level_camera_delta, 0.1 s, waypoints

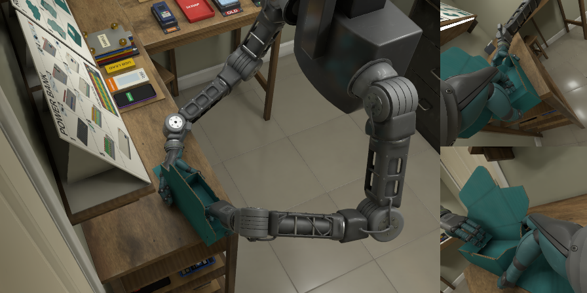R -100 1282 800, 59 44 -68, -70 -14 -70, 96, tips 15 -20 118, 21 115 119, 4 114 122, -13 110 121. L 7 1265 668, -17 99 -2, 58 8 -81, 47, tips 15 -17 125, 21 -79 126, 4 -80 126, -12 -78 122. Base. Camera 2110, 0 80 60, 100 0 0

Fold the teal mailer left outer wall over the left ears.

R499500501499500501500t500499500i500499501m500502498r500507496 L504505495493499495499t500495500i500497500m500496500r500506500 B500500500
